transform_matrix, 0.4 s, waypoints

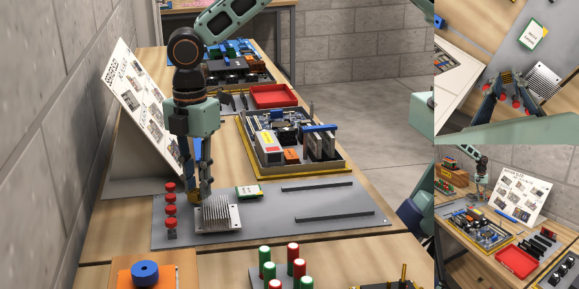R 618 66 40, 0 0 -100, -75 66 0, 25. Base. Camera 643 953 511, -7 -91 -40, -99 10 -6
matrix: -0.658 -0.753 0.001 0.618 -0.753 0.658 -0.001 0.066 0.000 -0.002 -1.000 0.040; gripper: 0.025
base: 0.000 0.000 0.000

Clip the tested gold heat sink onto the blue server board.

matrix: -0.362 -0.932 -0.002 0.569 -0.932 0.362 0.001 0.008 0.000 0.003 -1.000 0.082; gripper: 0.015
